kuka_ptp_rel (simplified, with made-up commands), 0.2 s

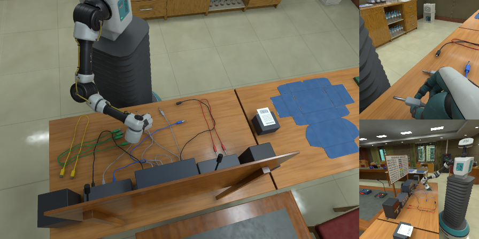R joints 3 42 86 92 -98 -44, 298 -321 65, -52 32 -79, 53 85 0, 2, tips 15 35 123, 16 59 125, 6 44 64, -10 43 56, -22 42 51. Torso joints 433. Base. Camera 650 -812 1231, -11 44 -89, 91 40 8

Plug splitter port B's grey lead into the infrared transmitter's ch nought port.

PTP_REL {A1 -0.25, A2 0.61, A3 0.83, A4 0.70, A5 0.17, A6 0.65}
GRIP(0.0)
SET_middle({middle_x 0.0, middle_y 1.0, middle_z -1.2})
